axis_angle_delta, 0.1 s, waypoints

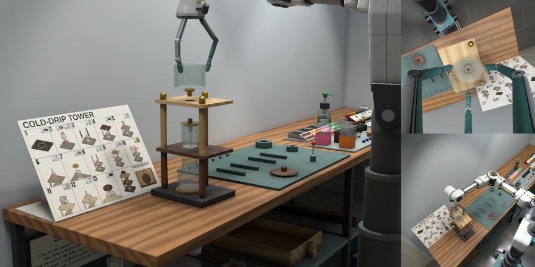R 576 43 399, 1 2 -100, 88 47 2, 89, tips 0 -49 199, 45 27 199, -44 26 199. Base. Camera -185 1524 518, 43 -88 -19, -90 -44 0

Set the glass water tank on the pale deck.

position: 0.0 0.0 -3.1; rotation: -0.88 -0.37 -0.30 0.9; gripper: 7.5; thumb: 0.0 1.9 -0.2; index: -2.6 -1.6 -0.4; middle: 2.7 -1.5 -0.4
base: 0.0 0.0 0.0
